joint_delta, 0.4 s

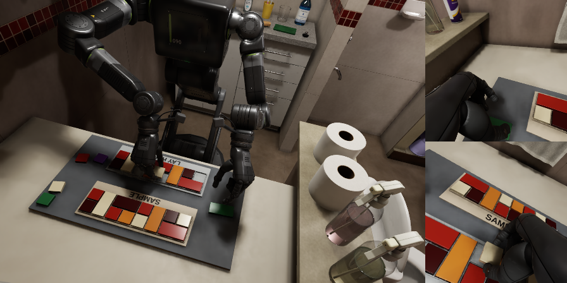R joints 95 10 -111 84 -119 55 -85, 541 56 856, -10 20 -97, 99 -2 -11, 19, tips 15 22 125, 15 69 126, 6 44 68, -10 41 60, -21 40 54. L joints 34 21 -8 102 12 -85 61, 595 270 917, 33 -37 -87, -75 -66 -1, 26, tips 15 -18 125, 15 -76 126, 7 -44 74, -10 -40 66, -21 -39 60. Torso joints 276. Base. Camera 985 270 1515, -69 -8 -72, -23 97 11

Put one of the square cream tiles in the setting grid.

R492488502492496496504485t501508499i501494499m500500500r499500500l500500500 L503499505487481501515499t500500500i500500500m500500500r500500500l500500500 B500500500
